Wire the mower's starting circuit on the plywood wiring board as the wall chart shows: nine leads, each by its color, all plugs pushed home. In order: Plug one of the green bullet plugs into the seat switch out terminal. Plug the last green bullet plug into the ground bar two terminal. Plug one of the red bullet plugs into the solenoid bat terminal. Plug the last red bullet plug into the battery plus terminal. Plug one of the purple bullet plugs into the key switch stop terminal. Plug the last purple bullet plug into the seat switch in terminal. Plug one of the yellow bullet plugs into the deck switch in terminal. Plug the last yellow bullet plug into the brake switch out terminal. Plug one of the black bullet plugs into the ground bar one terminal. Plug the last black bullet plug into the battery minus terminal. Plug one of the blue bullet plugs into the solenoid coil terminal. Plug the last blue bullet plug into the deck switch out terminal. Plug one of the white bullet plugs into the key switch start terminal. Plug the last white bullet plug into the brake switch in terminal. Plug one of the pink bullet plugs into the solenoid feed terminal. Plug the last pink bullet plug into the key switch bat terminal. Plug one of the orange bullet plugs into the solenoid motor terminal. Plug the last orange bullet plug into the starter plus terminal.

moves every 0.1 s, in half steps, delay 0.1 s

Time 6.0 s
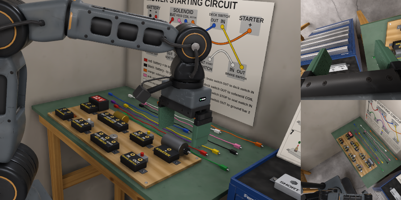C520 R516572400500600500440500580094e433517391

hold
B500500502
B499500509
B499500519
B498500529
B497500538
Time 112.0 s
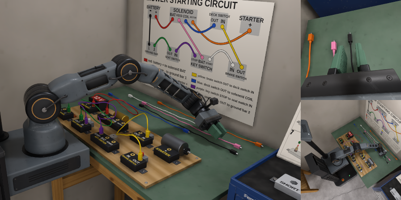C520 R575633523556548433424500436022e478571526

R532518466501502498500
R537524462
R535524463
R525522473
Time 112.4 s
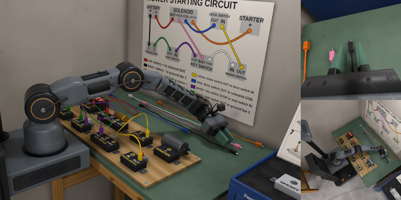C520 R582638516556549433423500436022e482579523

R515522484500500500500
R507520493
R504518498
hold
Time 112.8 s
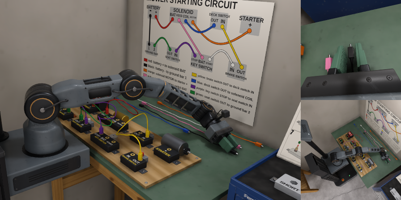C520 R584642514556549433423500437022e483584522

hold
hold
R500504500500500500478
hold
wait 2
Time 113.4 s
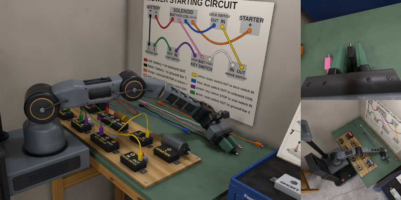C520 R584642514556548432423501437018e483584522

R500504500
hold
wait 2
R500492500
R500478500
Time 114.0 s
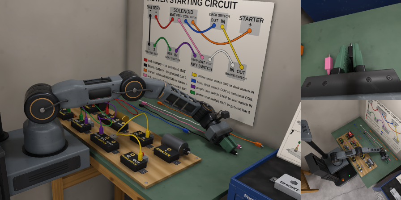C520 R584642514556548432423500437012e483584522

R500448500
R500424500
R497396501502502501500
R489382502503506502500
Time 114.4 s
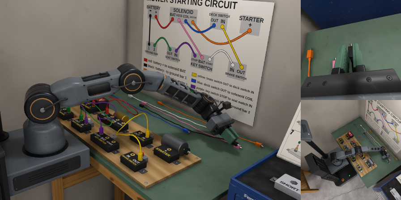C520 R584627514555549433423500437012e481574521

R459388512512524508500
R428416523520542513500
R406448532526554515500
R394474536531560515500
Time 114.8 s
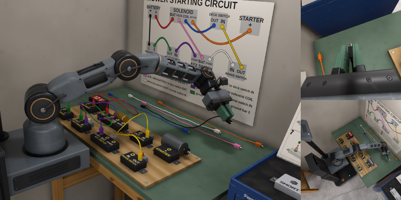C520 R570608518534561429409502458012e476564523

R388488537533562512500
R383492541535562508500
R374492545534562506500
R367492548534560503500
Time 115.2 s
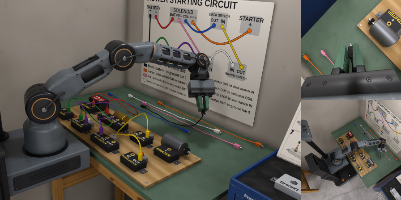C520 R546606527500579439400501501012e470553523

R365492551532556499500
R364494553529552495500
R364494553526548493500
R364496553522544492500
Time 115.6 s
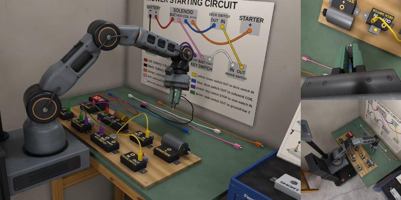C520 R521605536486589457406501534012e459539521

R368496553520540491500
R367496555521540490500
R368494553519542489500
R368494553519542489500
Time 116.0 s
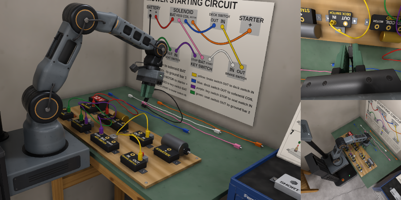C520 R493604547483595476420501559012e440525516

R368496553518540488500
R370496554517540485500
R373496554515540484500
R370496554514542483500
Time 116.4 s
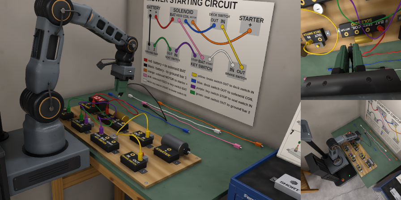C520 R466602558489599491440500580012e421518508

R373498554512542481500
R378502553511544479500
R390504548511544479500
R398508544510544478500
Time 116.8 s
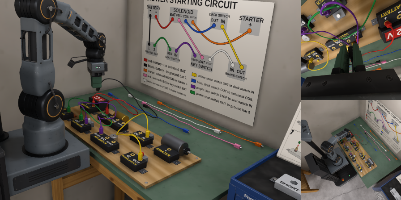C520 R438603570506600501471501596012e410517498

R406510542507546478500
R411512543503546476500
R411516543501550472500
R409520541500552471500
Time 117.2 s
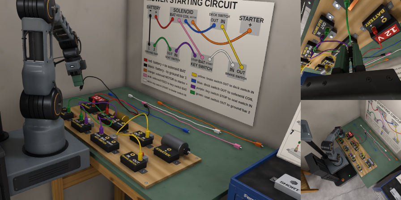C520 R419605579525597498505500600012e409517505

R409520541497554472500
R414520537494552472500
R427522532494544477500
R446522525494534484500
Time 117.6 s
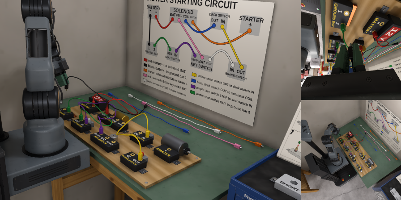C520 R403608586539591485537500593012e403520520

R470522514495520490500
R487524506498508496500
R497516501
hold
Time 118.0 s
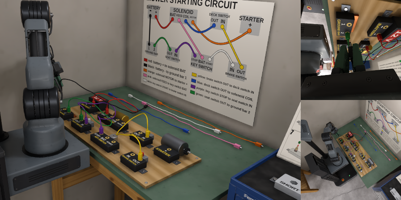C520 R397613588542587477549500587012e398526531

R501500498500500500500
hold
R500502500
R506514499
R510532495
